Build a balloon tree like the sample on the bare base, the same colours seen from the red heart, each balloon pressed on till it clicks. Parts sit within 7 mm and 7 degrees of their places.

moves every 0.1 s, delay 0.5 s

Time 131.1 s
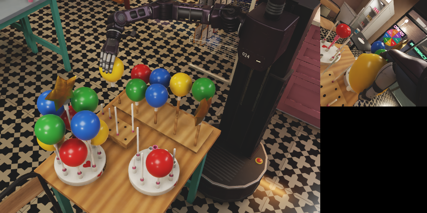C547 R460713502489593465492464407081t513490602i517592602m503592604r489588603l476587586e516690579

R522493446500513499500
R524496447500513500500t500507501i500492503m500493502r500498500l500498501
R525499448500513500500
R527502450500513500500
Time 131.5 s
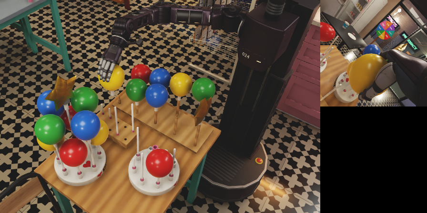C547 R464703477482593468473465411081t513490602i517592602m503592604r489588603l476587586e512686566

R530505451500513500500t499508502r500498500
R531507455500512500500
R530509460500511500500
R524512470500510500500e517502467
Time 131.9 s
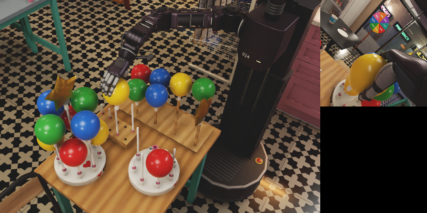C547 R471700455478593472456465417081t513489602i517592603m503591604r489587603l476587586e511684548

R515516484499508500500t499510502i500495502m501496501r500498500e510503481
R508524494499507500500
R503533499500507500500
R502541499500506500500
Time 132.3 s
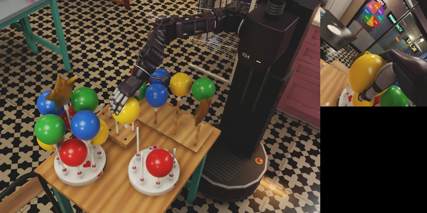C547 R481702434474594477442466426081t513488602i517590603m503590605r489586603l476585587e516684527

R502547499
R502545500
R501535501
R502526501
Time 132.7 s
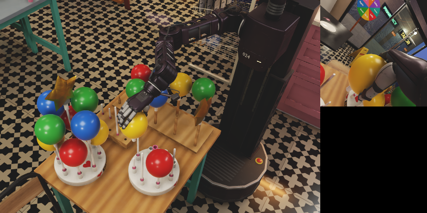C547 R487708425472594480434465434081t513489602i518592603m503590605r489585603l476585587e521686517

R502518501
R502511500
R501505500
Ri499494502m499496500r501497501
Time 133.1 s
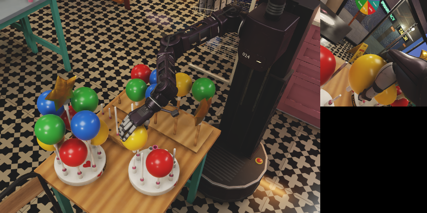C547 R488728425471594481429466438081t513489602i518592603m503590605r489585603l476585587e523696516

hold
hold
hold
R501499501499500501500
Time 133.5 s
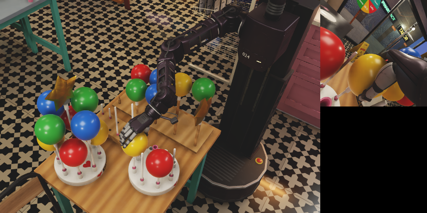C547 R488737425470594481430466438081t513488602i518593603m503590605r489586602l476585587e524701516

R500501501498500502500
R499503500499500501500
R498505499t498511502m501494501r501497501
R498505499
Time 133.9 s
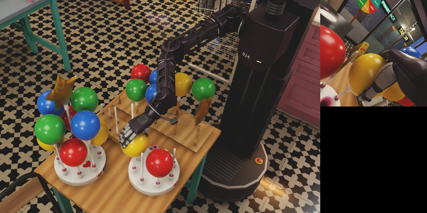C547 R488737425470594481430465438081t513487602i518594602m503592604r489587602l476585587e524701516

R499505500e500499499
R501504500
R502502500
hold
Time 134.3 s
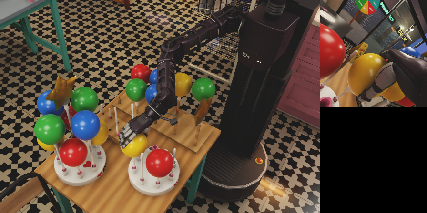C547 R487738425469593480430464439081t513487602i518595602m502593604r489587602l476585587e524702516

hold
hold
R502505501t497510502i500491503
R503511501
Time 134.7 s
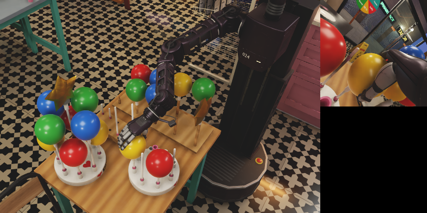C547 R486740425469593480430464438081t513487602i518595602m503593604r489588603l476585587e524702516

R503513501
R502511500
R501512501500500500500
R500514500
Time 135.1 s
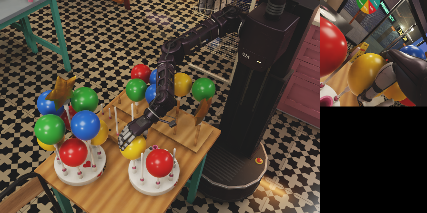C547 R486740425469593480430464438081t513487602i518595602m503593604r489588603l476585587e524702516

R499516500500500499500
R499517500t502513503i499487505m500491502r501498501
hold
R500515500
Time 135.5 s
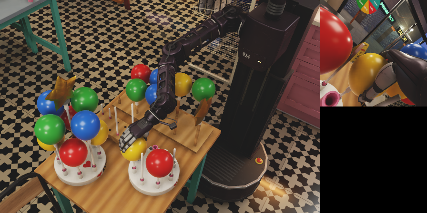C547 R487744425469593480430463439081t511487601i518595601m503594604r489589602l476585587e525704516

hold
hold
R498508500501500499500
R498501500501500498500
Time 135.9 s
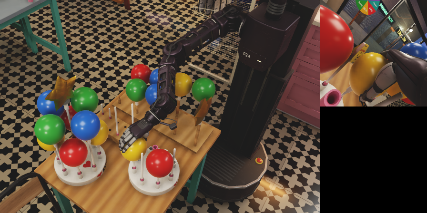C547 R487745425469592478431462439081t511488602i518597600m503595603r489590602l476585587e525705516

R498496499
R500491499t500513503i499487505m501492502r501499500
R502488500
R503488501
hold
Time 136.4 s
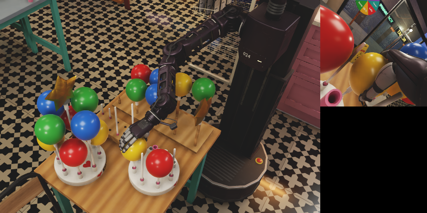C547 R487745425468592478431462439081t511488602i518598600m502595603r489590602l476585587e525705516

hold
hold
R502503501
R502506501t498514503i500489504m501494501r500499500
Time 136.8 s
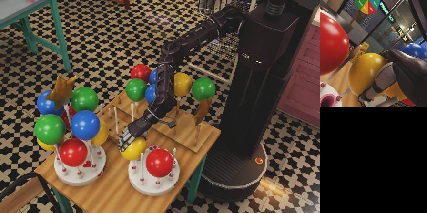C547 R486742425470593478430463439081t512487602i518596601m502593604r490589603l476585587e524704517

R502508501500500500500
R502506500
R502503500
hold
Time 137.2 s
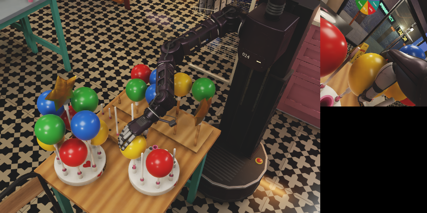C547 R486740425470593478430463439081t512487602i518596601m502593604r490589602l476585587e524703517

hold
R502499501500500500500t500510502i499493503m501495501
Rt500503501i500498501m500498500
Rt500499499i500501499m500501499r500501500l500501499
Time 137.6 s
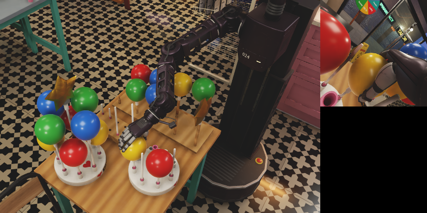C547 R487743425470593478430463439081t511487602i519595602m503593604r490589602l476585587e524705517

R501499500t500496498i500502499m500503498r500503499l500503498
Rt499495497i500504497m500505497r500506497l500506496
Rt500488493i499512490m500513490r500514491l499515489
Rt500489493i499509493m500511492
Ri499505495r500510493l499510491
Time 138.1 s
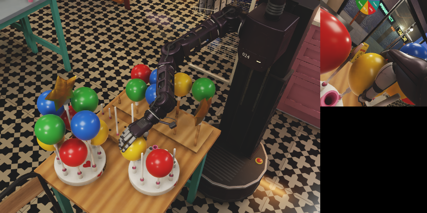C547 R487744425470593478430463439081t512486602i519597601m503594604r490589602l476585587e524705517

Rt502497497m501502498r500506496
Rt505499499i500499500
Rt502500499l500501499
Rt498501499
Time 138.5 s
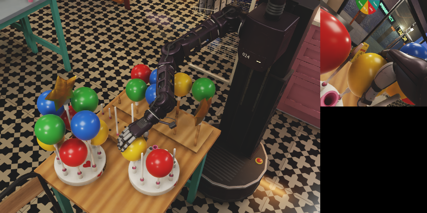C547 R487744425470593478430463439081t511477597i518604595m503603597r489599597l476596580e524705517

Rt498500499
hold
hold
R504491503e496494503
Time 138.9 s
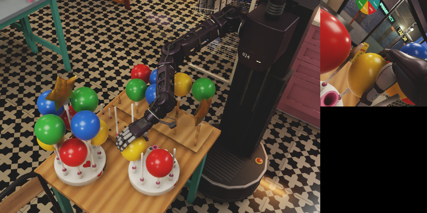C547 R487743425470593478430463439081t513472594i518606592m503607594r489607591l475602574e524705517

R507483505e493490506
R509475507
R510472508
R511470509501500500500
R510473512502499499500
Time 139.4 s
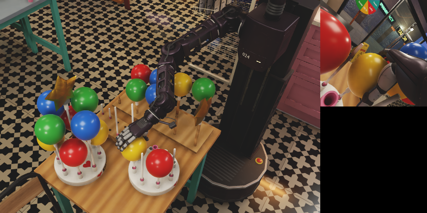C547 R487743425470593478430463439081t513472592i518606592m504607594r489607591l475603573e524705517

R509480522505498498500
R506488533507498497500
R499496542508498497500e485491532
R491501546510497497500e485489539
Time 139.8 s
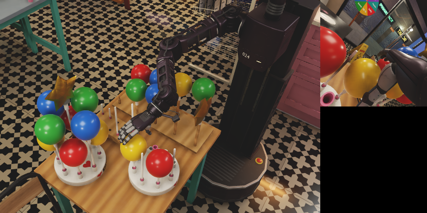C547 R490735428470593478430463439081t513472592i518606593m504607594r489607591l475603573e521700520

R483506547511497496500
R476508544511497496500
R469510538511497496500
R464510534510497497500
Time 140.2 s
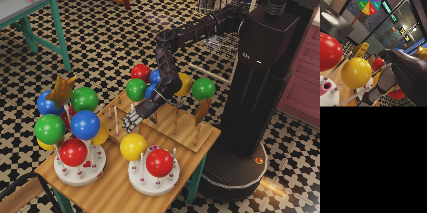C547 R493727434472594482431467436081t513472592i518606593m504607594r489607591l475603573e517696528

R464509527507498498500
R465508522505499499500
R471507515
R479505510
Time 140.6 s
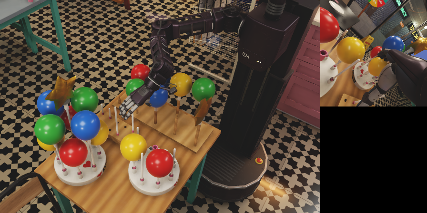C547 R488728456478597495432481429081t513472592i518606593m504607594r489607591l475603573e513693543

R489503505
hold
R501499500
hold
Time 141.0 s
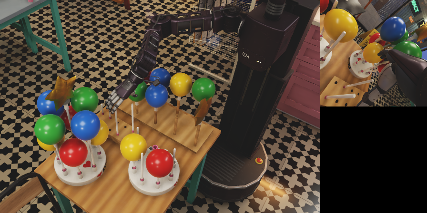C547 R473733469482598505434492426081t513472592i518606593m504607594r489607591l475603573e512692550

hold
Rt500502502i500498503m500499501r500498501
Rt500507506i501493507m500495505r500480507l500495505
Rt501512509i502487510m501489509r500444499l503465516
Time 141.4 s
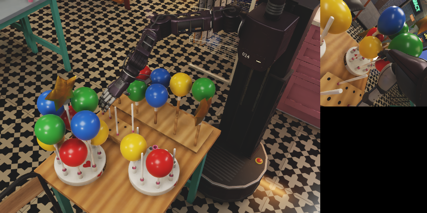C547 R467734472482598506434492425081t513472592i518606593m504607594r489607591l475603573e512693551

Rt502514509i502485509m502485510r501434477l506438502
Rt500511506m501487507r502451461l507439473
Rr502480469l504465464
Ri500498501m500497501r501495485l501491474
Rl500500493
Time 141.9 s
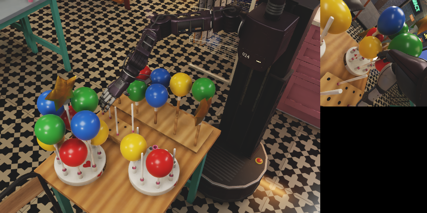C547 R467734472482598506434492425081t513474594i518605595m504606595r489602594l475602574e512693551

Rt499505501i500495501m500494500r500500495l501501496
Rt500517501i500488501m500488500
Rt500516501i500487501m500488500
Rt500513500i500488500m500488500
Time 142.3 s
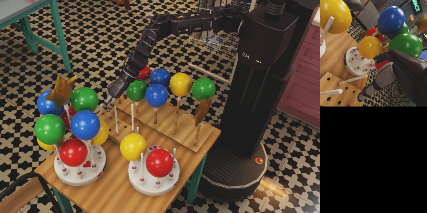C547 R467734472482598506434492425081t513488603i520590604m505591605r491535563l482533560e512693551

Rt500512500i500489500m500488500
Rt500514500i500489500m500488500
Rt500513500i500489500m500488500
Rt500504500i500489500m500489500
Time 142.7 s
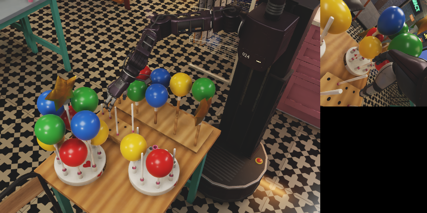C547 R467734472482598506434492425069t513499605i520580606m505582605r491534556l482533550e512693551

Rt500503500i500494500m500495500
Rt500499500i500499500m500499500
Rt501516496i499493498m500493498r500500499l500500499
Rt500502500i500499500m500498500r501500500l500499500
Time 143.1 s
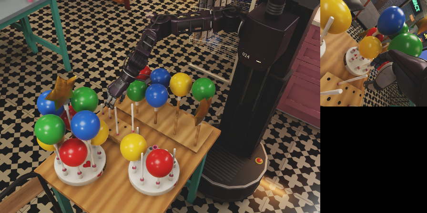C547 R467734472482598506434492425039t513515605i520566606m505567605r491534556l482533550e512693551

Rt501517495i499490498m500491497r500500499l500500499
Rt499494502i500502501m500502501r500500501l500500501
Rt499494501
hold
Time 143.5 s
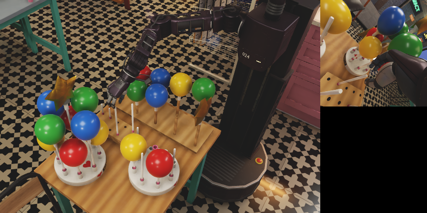C547 R467734472482598506434492425028t513519605i520559606m505560605r491534556l482533550e512693551

hold
Re499494500
R502499500500499500500e499489502
Re498482500
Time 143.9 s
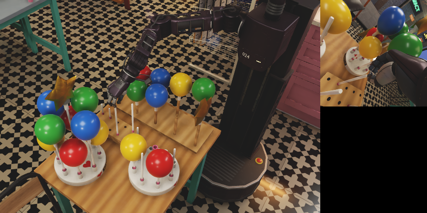C547 R467734472482598506434492425014t513528603i519554605m505555604r492534555l482533550e512693551

Re498480499
R501499500e499481498
hold
hold
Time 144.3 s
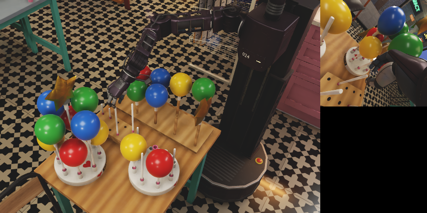C547 R467734471482598506434492425023t512521604i520557606m505558605r492534556l482533550e512692551

hold
hold
hold
R501499501
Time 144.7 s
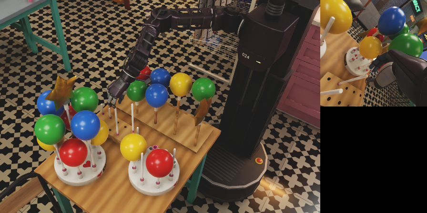C547 R467734471482598506434492425023t512521604i520557606m505558605r492534556l482533550e511685550

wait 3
R500511500t500504500i500494500m500495500
R498522501
R498523501500501500500t500504501i500494500m500495500
R498517501t500504501i500494500m500495500
R500509500t500504500m500495500
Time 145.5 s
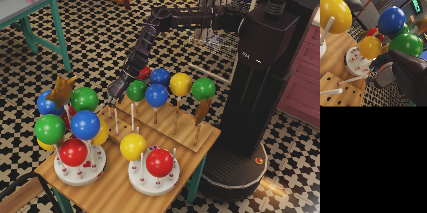C547 R467734472482598505434492425023t512521604i520557606m505558605r492534556l482533550e511684550

Rt500506500m500495500
Rt501506498i500496499m500498499r500500499l500500499
Rt500503500i500499500m500498500l501500500
hold
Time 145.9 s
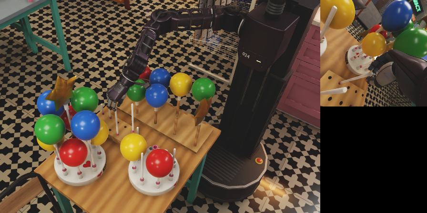C547 R466740472482598506434492425016t512524604i520552606m505553605r492534556l482533550e511687550

Ri500499500m501500500
Rt501504499i500497499m500499499r500500499l500500499
Rt501503499r500500498l500500498
Rt500504499i500497499m500497499
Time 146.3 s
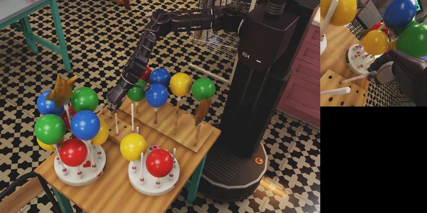C547 R465744472482598506434492426005t512530605i520547606m505548606r492534556l482533550e512688549

Rt500502499r500500498
R501498500m500498500
R501490500m500499500
R502481500i499499500
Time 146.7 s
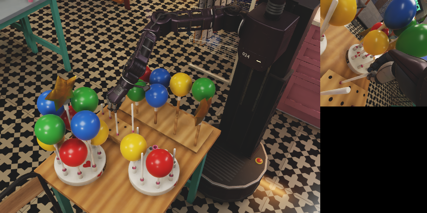C547 R465744472482598506434492426003t512531605i520546606m505547605r492534555l483533550e512688549

R502473501r500500501
R502470500t500502500
R501479500i500499500
R501491500
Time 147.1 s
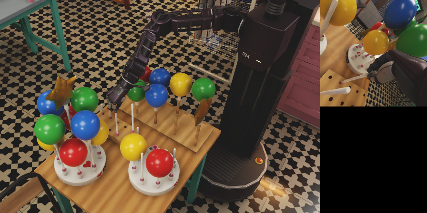C547 R465744472482598506434492426001t513531604i520544605m506546605r492534553l482533548e512688549

Rl500500501
hold
R502498500
R503493500
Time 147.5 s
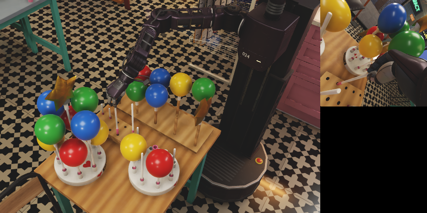C547 R465734472482598505434492426002t513531604i520545606m505546605r492534553l482533548e511685550

R505488498t501502499
R510484496500499500500
R514481493500498500500
R518476490500498500500e501486497
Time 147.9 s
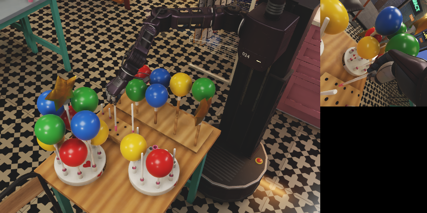C547 R465732472482598506434492426002t512531605i520545606m505547606r492534554l482533549e511684550

R522470486500498500500
R527466482500498499500
R531466479500498499500
R534465476499497499500
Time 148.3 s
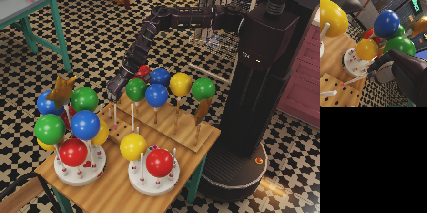C547 R467728471482598505434492425002t513531605i520545606m506547605r492534554l482533549e511682550

R535468473499497499500
R536470470500497499500
R536473468500497499500e511483470
R536477466500497499500e514480470
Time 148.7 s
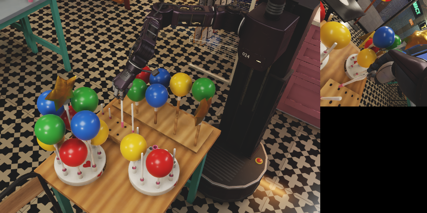C547 R475717465483598505436493423002t513531604i520545606m506547605r492534554l482533549e512676547

R533481467499497500500e516478470
R529485469499498500500e516485472
R526488471499498499500e516491473
R522492476500498499500
